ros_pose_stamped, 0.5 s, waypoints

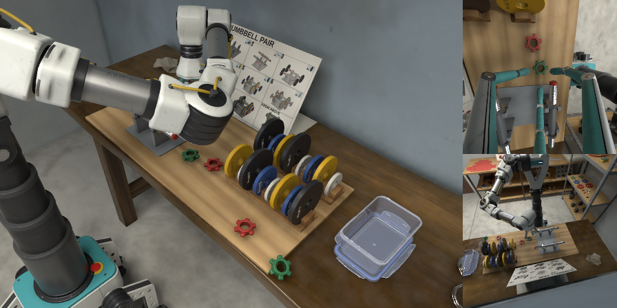R 474 -170 138, -15 -9 -98, -85 52 8, 51, tips 0 -32 200, 27 16 199, -27 16 200. Base. Camera -70 -881 797, 53 53 -66, 71 -71 0
pose: {position: {x: 0.4743, y: -0.1696, z: 0.1377}, orientation: {x: 0.491, y: -0.867, z: 0.001, w: 0.087}}
gripper: {position: 0.0508}
thumb: {thumb_x: 0.0000, thumb_y: -0.0319, thumb_z: 0.1995}
index: {index_x: 0.0275, index_y: 0.0161, index_z: 0.1995}
middle: {middle_x: -0.0273, middle_y: 0.0161, middle_z: 0.1998}
base: {forward: 0.0000, left: 0.0000, turn_left: 0.000}

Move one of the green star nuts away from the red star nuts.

pose: {position: {x: 0.4543, y: -0.1699, z: 0.0492}, orientation: {x: 0.490, y: -0.867, z: 0.005, w: 0.087}}
gripper: {position: 0.0511}
thumb: {thumb_x: 0.0000, thumb_y: -0.0306, thumb_z: 0.1996}
index: {index_x: 0.0265, index_y: 0.0151, index_z: 0.1995}
middle: {middle_x: -0.0259, middle_y: 0.0152, middle_z: 0.1998}
base: {forward: 0.0001, left: 0.0000, turn_left: 0.000}
